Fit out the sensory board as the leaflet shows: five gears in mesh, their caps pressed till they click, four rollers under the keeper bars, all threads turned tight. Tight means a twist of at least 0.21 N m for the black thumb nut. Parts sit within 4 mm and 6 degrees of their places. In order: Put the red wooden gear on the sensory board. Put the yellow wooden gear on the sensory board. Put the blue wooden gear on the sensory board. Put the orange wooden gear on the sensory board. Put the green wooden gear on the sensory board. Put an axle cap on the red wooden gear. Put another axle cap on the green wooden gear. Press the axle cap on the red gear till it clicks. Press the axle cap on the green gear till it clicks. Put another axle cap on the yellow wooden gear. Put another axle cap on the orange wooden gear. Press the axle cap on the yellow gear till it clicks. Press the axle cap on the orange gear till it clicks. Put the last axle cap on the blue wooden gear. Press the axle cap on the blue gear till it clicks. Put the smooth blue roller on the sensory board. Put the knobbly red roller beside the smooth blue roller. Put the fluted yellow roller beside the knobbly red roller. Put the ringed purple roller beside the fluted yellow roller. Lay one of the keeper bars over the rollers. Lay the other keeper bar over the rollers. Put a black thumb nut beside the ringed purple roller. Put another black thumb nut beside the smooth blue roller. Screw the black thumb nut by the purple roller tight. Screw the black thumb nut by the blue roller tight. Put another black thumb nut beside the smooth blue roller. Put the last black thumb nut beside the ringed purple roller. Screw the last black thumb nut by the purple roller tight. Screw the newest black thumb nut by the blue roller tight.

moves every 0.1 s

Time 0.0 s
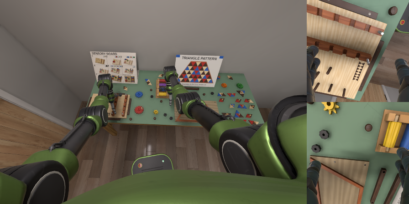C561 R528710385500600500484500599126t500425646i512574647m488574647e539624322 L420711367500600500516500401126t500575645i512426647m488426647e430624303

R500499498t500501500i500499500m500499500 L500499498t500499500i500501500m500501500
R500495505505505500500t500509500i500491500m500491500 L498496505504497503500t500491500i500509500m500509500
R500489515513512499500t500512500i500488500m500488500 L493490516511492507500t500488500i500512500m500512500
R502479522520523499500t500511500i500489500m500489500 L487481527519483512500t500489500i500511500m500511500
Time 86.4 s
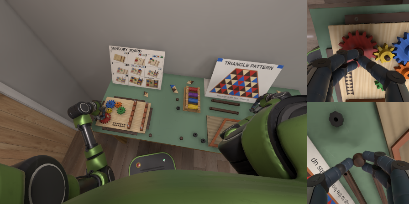C561 R672687346499600500454500411014t500484645i512516646m488513646e591637285 L410687333500600500530500595000t500509645i512493646m488493647e439651241

Rt500506498 Lt500498499i500501500m500503499
Ri500494498m500496498 Lt500496498i500504499m500505498
Rt500507498i500493498
Li500504499
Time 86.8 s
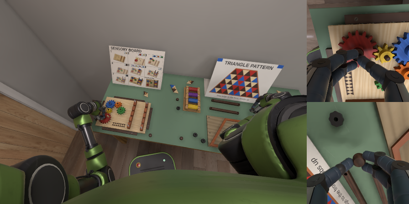C561 R672687346499600500454500411014t500484645i512516646m488513646e591637285 L410687333500600500530500596000t500508645i512492646m488493646e440651241

hold
R499499502m500495499
hold
Rm500496499
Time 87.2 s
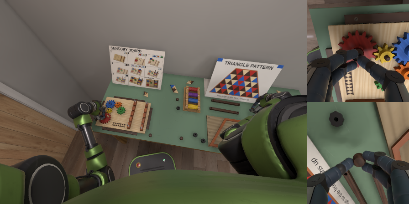C561 R672686346499600500454500411013t500484645i512516646m488513646e591637285 L410687333500600500530500595000t500508645i512492646m488492646e440651241

R498499502
Rt500506498i500494498
Rt500505498
Rm500497498
R496499501i500495498 L500508501
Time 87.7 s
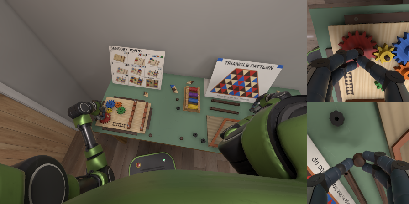C561 R672686346499600500454500411014t500484645i512516646m488513646e591637285 L410687333500600500530500595000t500508645i512492646m488492646e439651241

R484495501500498500500m500497499 L500496501
R467492501500495500500t500507498i500493498m500496499 L501482498500503499500
R447492501500492499500t500508497i500492497m500495498 L507467486500517500500
R432494499500489500500m500494498 L514458470501534500500t500498499
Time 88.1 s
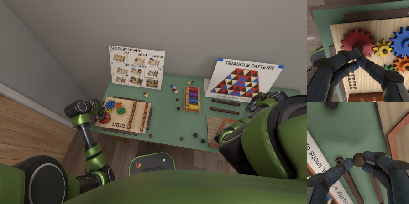C561 R661684345500600500459500409013t500485645i512516646m488513646e586640281 L412681330500600499539501592000t500506644i512495645m488496646e440651240

R423496498500487500500 L522467456501548500500t500503500i500497500m500497500
R420496498500485501500 L526481449500552499500t500512501i500488501m500487501
R418498499500483501500 L525492452500544499500t500518501i500482501m500481501
R417499500500481501500 L521498459499532499500t500516501
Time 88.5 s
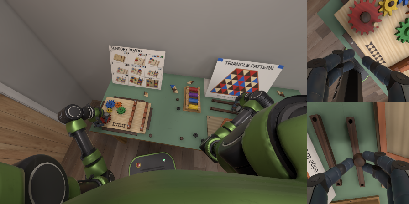C561 R635683346500600500476500403013t500485645i512516646m488513646e569648275 L420674315500600501581500559018t500518645i512483646m488484646e443651235

R417500500500480501500 L514499473499518499500
R417499500500479500500
R417499500500479501500 Lm500498500
R417499500500478501500
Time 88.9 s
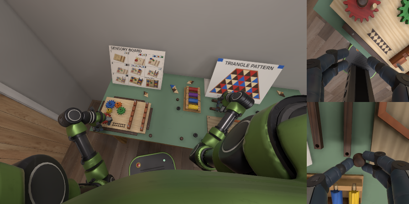C561 R607683346501600500499500400013t500485645i512516646m488513646e556651265 L423674310500600500587500550031t500525645i512477646m488477647e445651231

R417500500500477501500
R417500500500476501500
R417500500500476501500
R418500500500476501500
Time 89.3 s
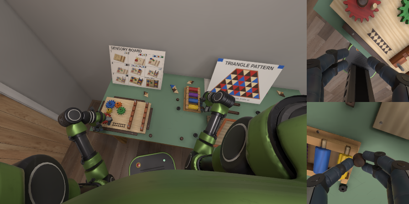C561 R579683346501600500527500404013t500485645i512516646m488513646e548651255 L423674310500600500587500550031t500525645i512477646m488477647e445651231

R418500500500475501500
R418500500500475501500 L500500499
R417500500500475501500
R417500501501475501500
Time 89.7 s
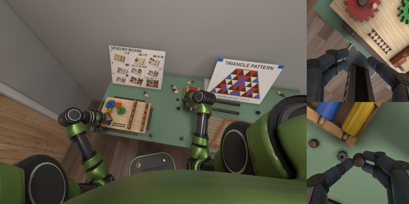C561 R551683347501600500553499415013t500485645i512516646m488513646e548651250 L423674310501600500587500550031t500525645i512477646m488476647e445651231

R417500501501475502500
R418501500500476502500
R418500500500476502500
R417500500500477501500
